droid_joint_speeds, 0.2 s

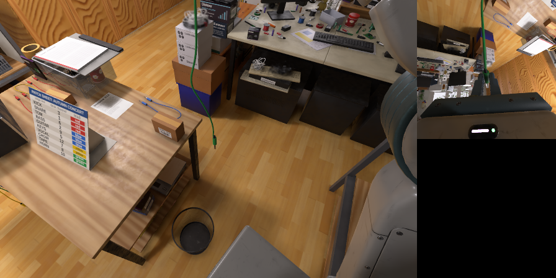R joints -33 24 67 53 -53 79 39, 319 535 1527, 50 51 -70, -71 71 1, 13. Torso joints 610. Base. Head 42 53. Camera -23 199 1613, 45 40 -80, 66 -75 0

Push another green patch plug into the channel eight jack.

[-0.02, 0.00, -0.01, 0.00, -0.01, 0.01, 0.01, 1.00, 0.000, -0.158, 0.002, -0.11, 0.00, 0.00]
